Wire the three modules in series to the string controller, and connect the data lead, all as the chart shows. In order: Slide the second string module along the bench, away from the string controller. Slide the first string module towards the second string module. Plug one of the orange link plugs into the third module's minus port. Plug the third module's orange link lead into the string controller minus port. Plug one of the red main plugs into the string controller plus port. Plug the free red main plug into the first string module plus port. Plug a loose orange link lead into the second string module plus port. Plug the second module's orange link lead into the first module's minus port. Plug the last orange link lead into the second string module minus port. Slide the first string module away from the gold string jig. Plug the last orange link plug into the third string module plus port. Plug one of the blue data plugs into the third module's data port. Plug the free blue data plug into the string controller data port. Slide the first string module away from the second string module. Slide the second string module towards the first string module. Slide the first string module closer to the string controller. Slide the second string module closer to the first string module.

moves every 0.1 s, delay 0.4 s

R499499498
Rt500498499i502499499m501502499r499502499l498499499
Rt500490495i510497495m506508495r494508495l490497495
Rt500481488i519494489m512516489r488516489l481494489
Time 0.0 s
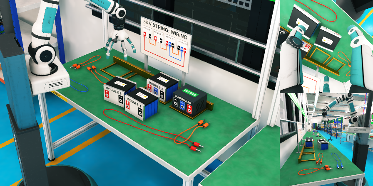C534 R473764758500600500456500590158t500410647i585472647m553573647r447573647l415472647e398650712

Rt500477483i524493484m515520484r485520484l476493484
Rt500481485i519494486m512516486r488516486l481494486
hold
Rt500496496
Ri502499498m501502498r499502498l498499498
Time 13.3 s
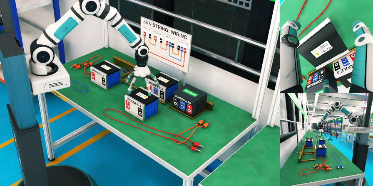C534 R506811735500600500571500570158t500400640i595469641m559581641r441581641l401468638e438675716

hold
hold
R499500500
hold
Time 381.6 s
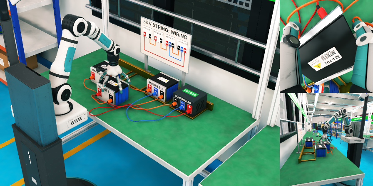C534 R462828769500600500569500572158t500403642i595469641m557579642r442580641l407470642e418700705

Rt500503502i497501502r504495502l499499499
Rt500503502i502499499m497496501r503495501
Rt500503501m496495501r503496500
Rt500504501r499501500
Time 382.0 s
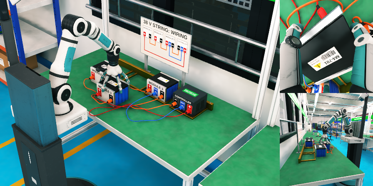C534 R462828769500600500570500572158t500406644i591471643m554574646r445576645l410471644e418700705

Rt500504500m497496500
Rt500502501i494502503m497495502r504495502l505502502
Rt500510503i481506507m489484504r514481504l518506506
R500499499t500521505i467511509m480472504r522469504l532511509
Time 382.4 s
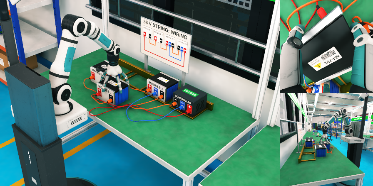C534 R462828769500600500570500571158t500409647i592470643m551570646r449570647l409470643e418700705

Rt500525505i463512508m477467502r523467502l535512508
Rt500525504i464512508m479468501r521468501l535511508
Rl535511507
hold
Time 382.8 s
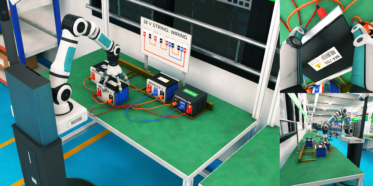C534 R462828769500600500570500571156t500412647i591470643m549568647r449570647l410471644e418700705

hold
hold
R506500493
R513500487
R522500479r513467501l533509507
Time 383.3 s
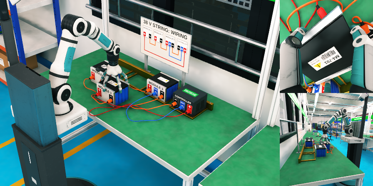C534 R462828769500600500570500572145t500415647i586473645m542566648r459566648l414473645e418700705

R530501473r513467500l533509506
R535501468
R534501466
R525501465
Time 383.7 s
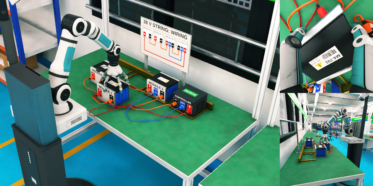C534 R464828767501600500570500571143t500415647i589472644m541566648r463567648l418475647e418699704

R518502466
R508502469
R504501476
R505501485
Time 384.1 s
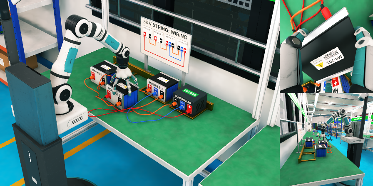C534 R480828758501600500573499569143t500419648i593483643m535572646r462568647l421475648e423700701

hold
hold
R502501495501500502500
hold
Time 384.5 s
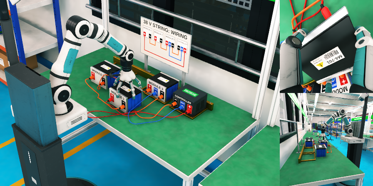C534 R484828750501600499571500571143t500418648i593479643m538570647r464568647l421476648e425700698

R502497496t500514503i476505508m490481502r509483502l517506504
R502485496t500503501i496501502m498497501r501497501l503501501
R500473502t500500501i500501500m500501500r500501500l499500500
R492464517t500499500m502501500r498501500
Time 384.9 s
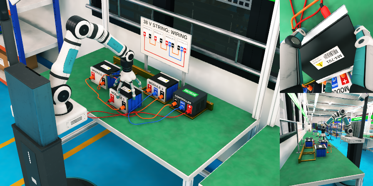C534 R485828749502600499571499571142t500416648i593478643m538568647r464566648l421474648e425700698

R482469534i502499499m503502500l499499500
R474483547t500496499i504495497m508504500r492505500l496498499
R471493552t500492498i506492495m514507498r485509498l492497497
R470496554501499501500t500489495i508491493m516508495r483510495l489496494
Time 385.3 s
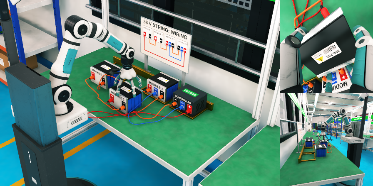C534 R485823750501600500571500571143t500414647i593478643m536569647r465567648l420475648e423698696

R470496553t500488494i510492492m514508494r485510493l487496493
R470496553501500501500i507495495m509506495l491497495
R470496553i503497498r494504496l495498497
R471496553i499499500
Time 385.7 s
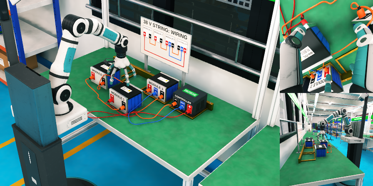C534 R473814772500600500570500571158t500410646i597473640m547574647r454573647l415473646e419699701

R471496552i497500501
R472496550i497501502
R476496543501499501500i497501502
R482497531i497501502
